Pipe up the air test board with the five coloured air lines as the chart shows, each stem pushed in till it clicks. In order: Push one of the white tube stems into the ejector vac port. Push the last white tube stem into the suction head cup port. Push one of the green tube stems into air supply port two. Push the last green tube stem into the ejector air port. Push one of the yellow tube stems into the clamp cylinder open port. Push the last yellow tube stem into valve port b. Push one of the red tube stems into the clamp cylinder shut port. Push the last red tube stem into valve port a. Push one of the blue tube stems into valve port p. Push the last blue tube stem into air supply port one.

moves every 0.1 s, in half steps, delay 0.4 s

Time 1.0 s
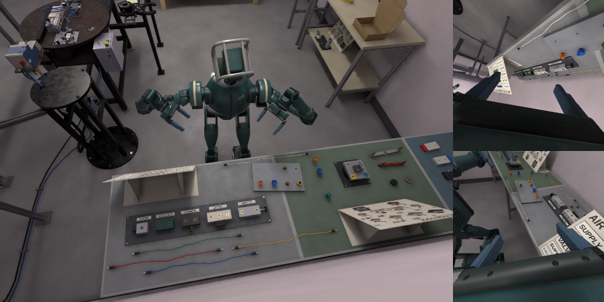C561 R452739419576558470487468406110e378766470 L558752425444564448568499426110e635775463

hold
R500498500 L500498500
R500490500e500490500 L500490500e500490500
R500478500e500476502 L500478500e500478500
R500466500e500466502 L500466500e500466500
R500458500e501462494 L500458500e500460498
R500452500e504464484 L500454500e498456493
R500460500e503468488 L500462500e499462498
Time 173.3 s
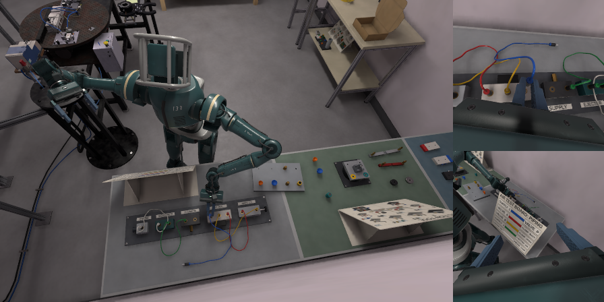C561 R354688391556558441449468420110e309715467 L485784313493571430400500509012e556717371

L501528506e489506489
L500518502
hold
hold
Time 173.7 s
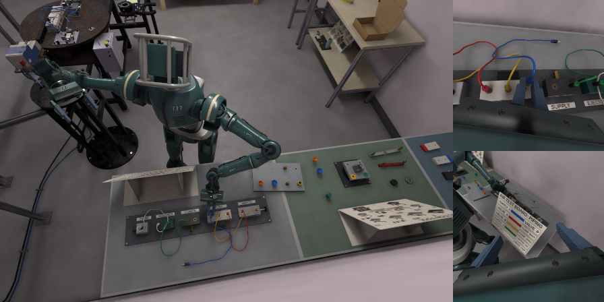C561 R354688391556558441449468420110e309715467 L485789314493571430400500509012e555717370

hold
hold
L498508502
L498518502
L498520500
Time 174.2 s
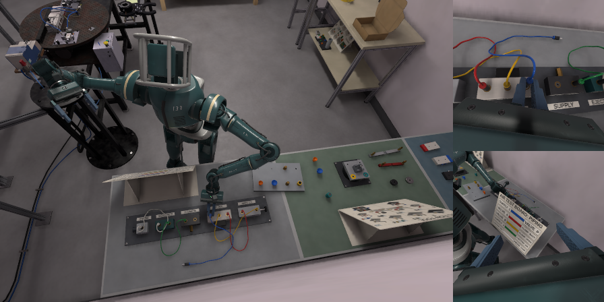C561 R354688391556558441449468420110e309715467 L485792315493571430400500509012e554718368

L500516500
L500510500
L500506502500500500500
hold
hold
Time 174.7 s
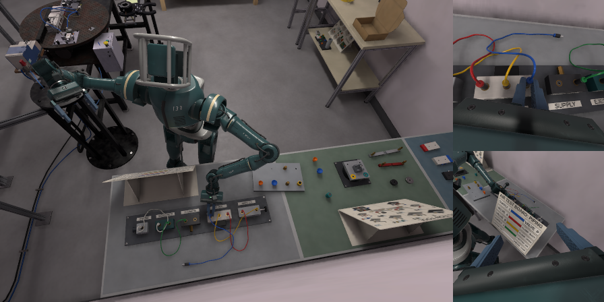C561 R354688391556558441449468420110e309715467 L485795315493571430400500509012e553719367

hold
L500512502
L500522502
L500528502
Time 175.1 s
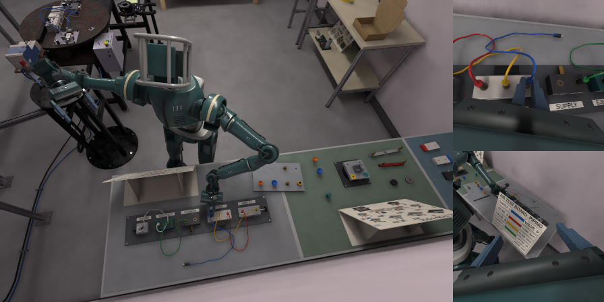C561 R354688391556558441449468420110e309715467 L485796315493570429400500509012e553720367

L500530504
L501532506
L501536508
L501532510
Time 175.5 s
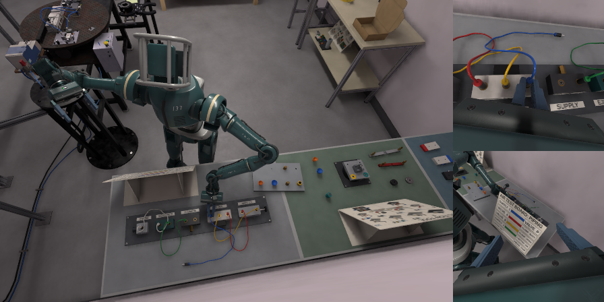C561 R354688391556558441449468420110e309715467 L485797315493570428400500509012e552720366

L501532512
hold
hold
hold
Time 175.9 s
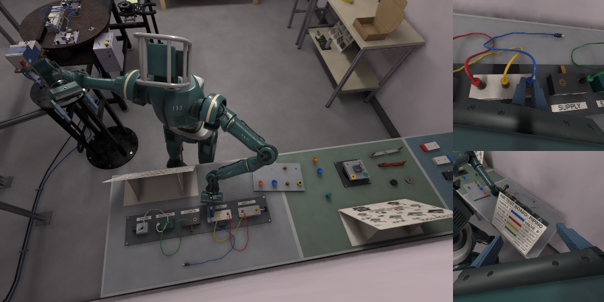C561 R354688391556558441449468420110e309715467 L485798315494567426400500509012e552722366

hold
L501524510
L501516506
L500506504
L500498502
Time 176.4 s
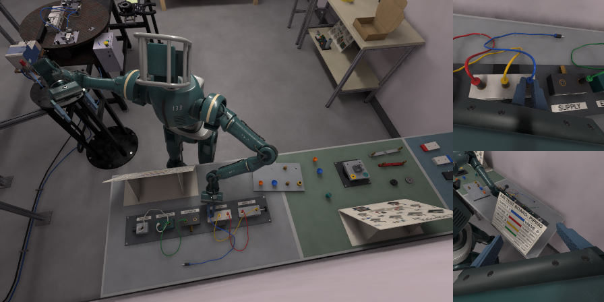C561 R354688391556558441449468420110e309715467 L485798315494567426400500508012e552722366

hold
hold
hold
hold
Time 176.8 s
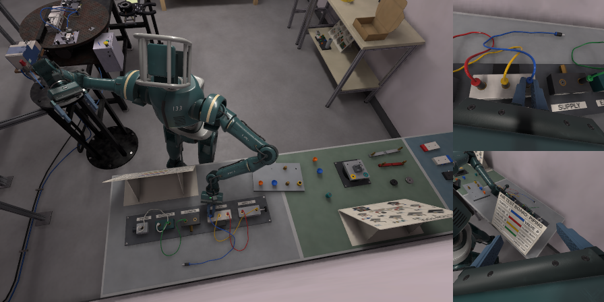C561 R354688391556558441449468420110e309715467 L485798315493570428400500509012e552721366

L500502502500500500515
hold
hold
hold
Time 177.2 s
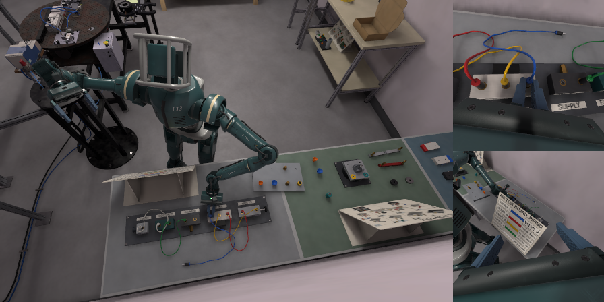C561 R354688391556558441449468420110e309715467 L485798314493570429400500509012e552721366

L500496502
L502478516
L501456530500500500504
L501442526
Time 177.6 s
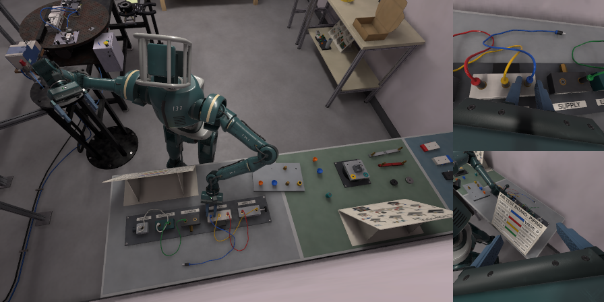C561 R354688391556558441449468420110e309715467 L485799315493570429400500509027e552721366

L502442514
L501466506
hold
hold
